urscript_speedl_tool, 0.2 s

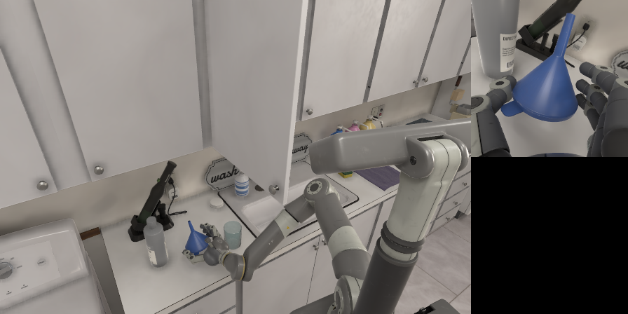R -173 986 915, -68 23 69, 64 -28 72, 100, tips 0 -68 176, 30 56 178, 0 56 178, -30 59 178. Camera 1096, 0 52 85, 100 1 0

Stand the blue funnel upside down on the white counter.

speedl(in_tool([-0.128, -0.073, 0.062, -0.12, -0.21, 0.35]), a=5)
rq_move(90)
set_thumb([0.000, 0.000, 0.000])
set_index([0.000, 0.000, 0.000])
set_middle([0.000, 0.000, 0.000])
set_ring([0.000, 0.000, 0.000])
